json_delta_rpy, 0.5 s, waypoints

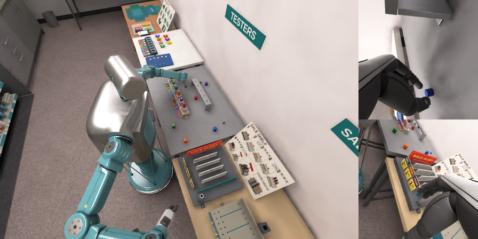R 280 -484 188, 0 0 -100, 51 86 0, 96, tips 15 -12 123, 24 105 124, 4 106 125. L 299 680 26, -54 39 -74, -60 -80 2, 10, tips 15 -30 123, 16 -67 125, 6 -43 71. Base. Camera 355 -535 1114, -4 56 -83, 100 4 -2

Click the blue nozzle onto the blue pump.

{"right": {"position": {"x": 0.1, "y": 0.0, "z": 0.1}, "rotation": {"roll": 0.1, "pitch": 0.0, "yaw": -0.1}, "thumb": {"thumb_x": -0.1, "thumb_y": 0.0, "thumb_z": 0.0}, "index": {"index_x": -0.8, "index_y": 0.3, "index_z": -0.1}, "middle": {"middle_x": -0.1, "middle_y": 0.0, "middle_z": 0.0}}, "left": {"position": {"x": 0.0, "y": -0.4, "z": 32.1}, "rotation": {"roll": 0.0, "pitch": 0.1, "yaw": 0.1}, "grip": 0.20, "thumb": {"thumb_x": -0.6, "thumb_y": 8.0, "thumb_z": 0.6}, "index": {"index_x": -0.6, "index_y": -4.2, "index_z": 0.4}, "middle": {"middle_x": 0.0, "middle_y": -0.9, "middle_z": 3.0}}, "base": {"forward": 0.1, "left": 0.0, "turn_left": 0.0}}
